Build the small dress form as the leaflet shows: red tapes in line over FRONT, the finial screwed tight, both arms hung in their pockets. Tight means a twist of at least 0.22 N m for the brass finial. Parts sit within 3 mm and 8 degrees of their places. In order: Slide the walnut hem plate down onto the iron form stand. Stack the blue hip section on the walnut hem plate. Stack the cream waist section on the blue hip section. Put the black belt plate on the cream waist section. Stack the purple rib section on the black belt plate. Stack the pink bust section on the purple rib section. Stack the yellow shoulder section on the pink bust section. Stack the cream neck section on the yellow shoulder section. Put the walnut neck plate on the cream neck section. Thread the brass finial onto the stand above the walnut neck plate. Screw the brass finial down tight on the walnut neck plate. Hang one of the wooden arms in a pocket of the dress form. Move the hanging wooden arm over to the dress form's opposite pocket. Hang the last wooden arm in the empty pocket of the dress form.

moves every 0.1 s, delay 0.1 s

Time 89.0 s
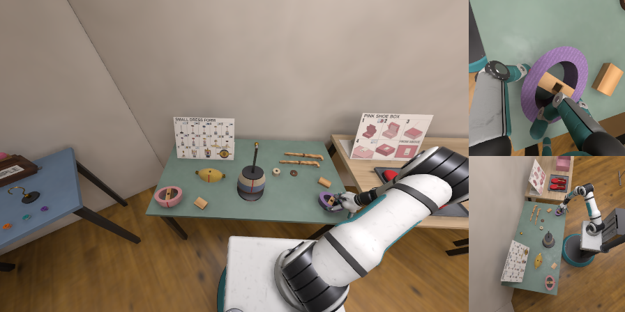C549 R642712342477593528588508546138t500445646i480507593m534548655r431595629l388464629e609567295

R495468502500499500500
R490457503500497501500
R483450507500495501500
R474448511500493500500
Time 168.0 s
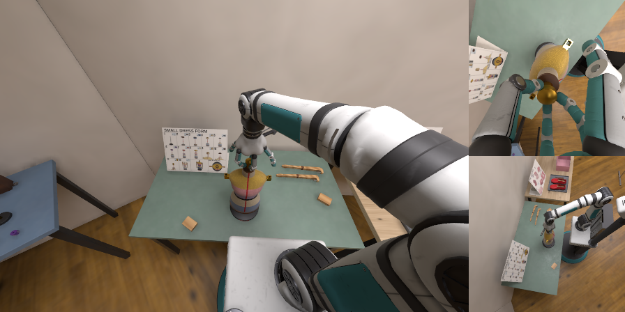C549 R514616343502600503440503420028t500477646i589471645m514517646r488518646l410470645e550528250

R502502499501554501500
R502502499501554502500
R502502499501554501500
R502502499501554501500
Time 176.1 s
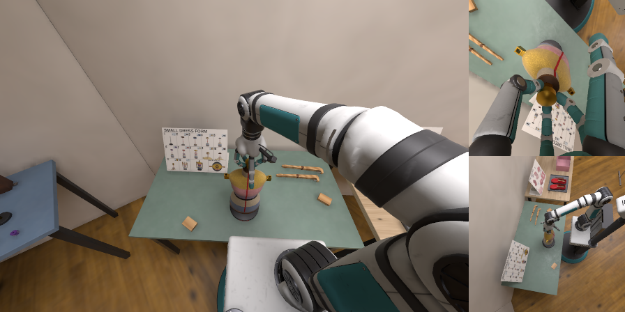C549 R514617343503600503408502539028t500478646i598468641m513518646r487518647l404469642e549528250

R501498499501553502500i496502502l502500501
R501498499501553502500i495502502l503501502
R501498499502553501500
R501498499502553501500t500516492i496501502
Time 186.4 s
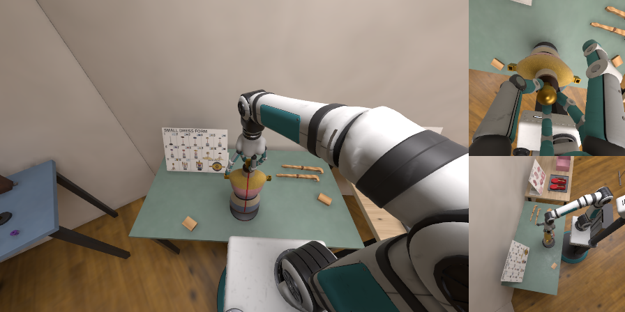C549 R514617343502600503571500430032t500476647i591471645m514519648r486519647l411471645e549528250

R501499499499476500500m501500499r499501499
R501499500499458499500t500497500m502502500r498502500
R501500500499449499500t500496500m503503500r498503500
R501500499499447499500t500497500i501499499l498499499
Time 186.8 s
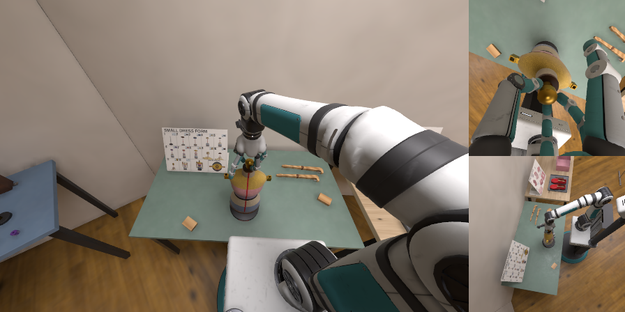C549 R514617343502600503591499458034t500475646i591471645m515520647r486520646l411471645e549528250

R502499499499447499500i511496493l488496493
R502499500499447498500i516495490r499501500l484495490
R501499500499447498500i513496492l485495490
R501500499499447499500i511496491l488496491
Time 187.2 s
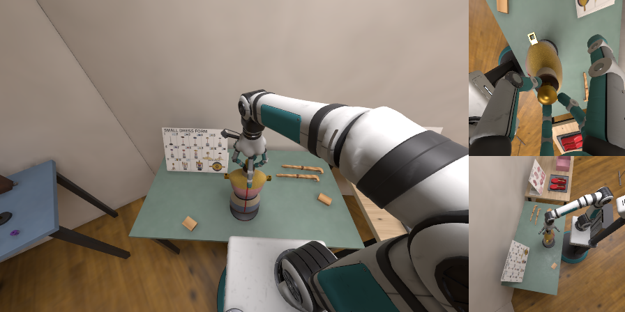C549 R514617343502600503594497534040t500472646i600468640m517523647r484523646l401468640e549528250

R502499499498447499500i508497493l491497493
R502499500499447499500
R501500500499447499500l497499497
R501500499499447498500
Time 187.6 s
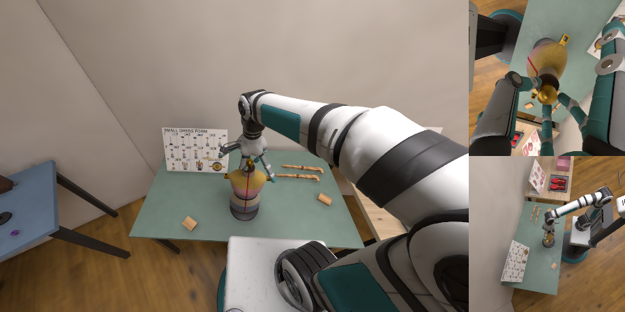C549 R514617343502600503542497591041t500472646i611464631m517523647r484523646l388464630e549528250

R501499499499447498500i501500499
R501499500499447499500l497499497
R501499500499447499500
R501499499499447498500
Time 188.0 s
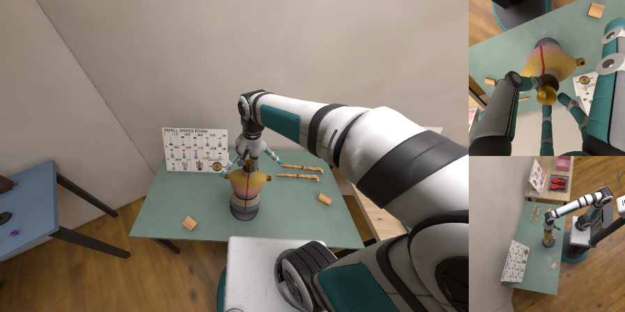C549 R514617343502600503465498594041t500472646i612464629m517523647r484523646l390464632e550528250

R501499499499447498500
R501500499498447499500
R502500500498447499500
R502499500499447499500
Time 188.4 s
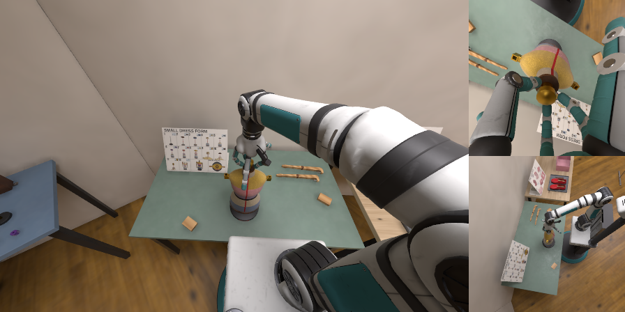C549 R514617343502600503409501542041t500472646i613464629m517523647r484523646l388464630e549528250

R501499500499447499500
R501499499499447498500
R501499499499447498500
R501499499499447499500
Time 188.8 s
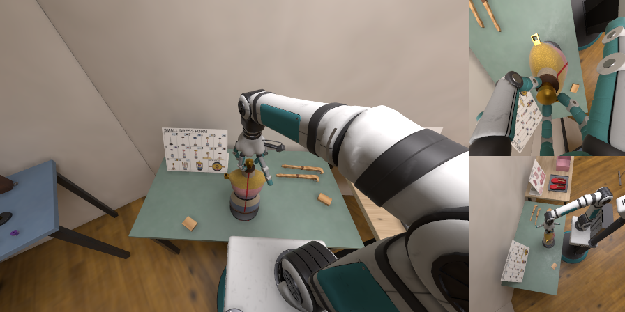C549 R514617343502600502406503465041t500472646i613464629m517523647r484523646l388464630e549528251

R501500500499447499500
R502500500499447499500
R501499499499447499500
R501499499499451499500
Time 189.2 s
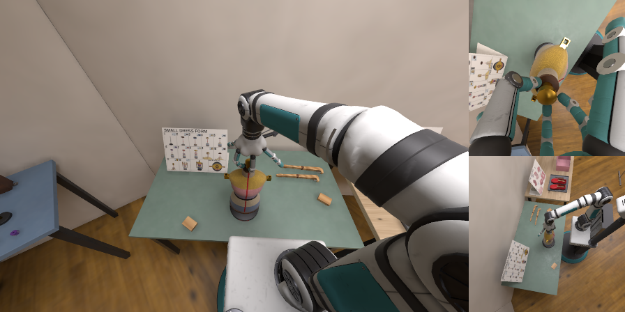C549 R514617343503600502459503409041t500472646i613464629m517523647r484523646l388464630e549528251

R501499499500469499500
R502500500500488500500
hold
hold
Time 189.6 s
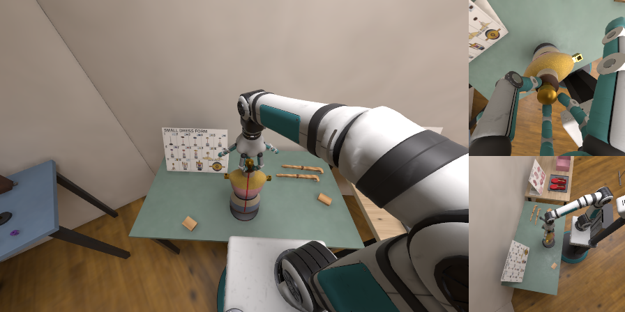C549 R514617343502600503506503400041t500472646i613464629m517523647r484523646l388464630e549528250

R501499499500501500500t500501500m498498499l499499499
R501499499500502500500t500504500m496495499r502497500
R501499499500503500500t500508501r504494501
R501499500500507500500m497496500r506492500l499500499
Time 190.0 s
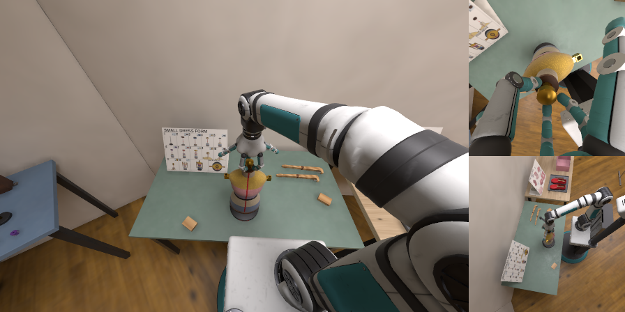C549 R514617343502600503504502400036t500474646i613464629m515520646r484522646l388463630e549528250

R501499500501524501500t500499500m497496500r503496500
R501500499501542502500t500504498m498498499r501498499
R502500499501551502500t500511495i496501503m495494496r503493496l501500501
R501500500501553501500t500518491i494502505m492491493r506489493l504501503
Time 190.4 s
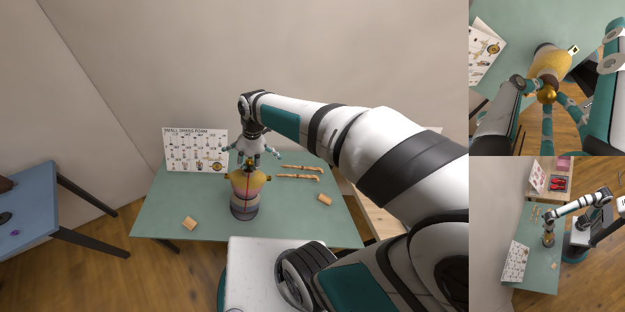C549 R514617343502600503470503405031t500476647i613464629m514518647r487519647l389464631e549528250

R501499500501553501500t500518490i494502505m491489492r507487492l506502505
R501499499501553501500t500517491i494502505l506502505
R501499499501553502500i494502505m492489493l506502505
R501498499501553502500i494502504l506502505
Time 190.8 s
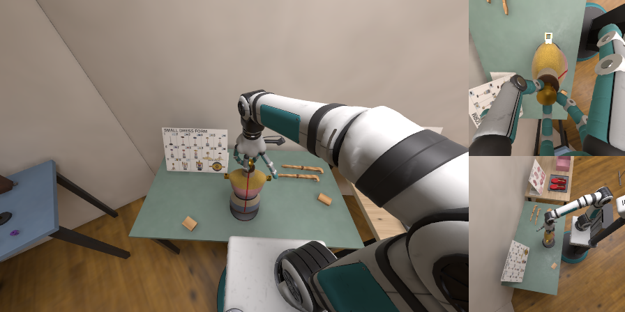C549 R514617343502600502412503453028t500478646i606466634m513518646r487519646l394465635e549528250

R501498499501553501500i494502504l506502504
R501498499501553501500i493502504l503501502
R501498500502553502500i493502504
R501498499502554502500i493502504l503501502
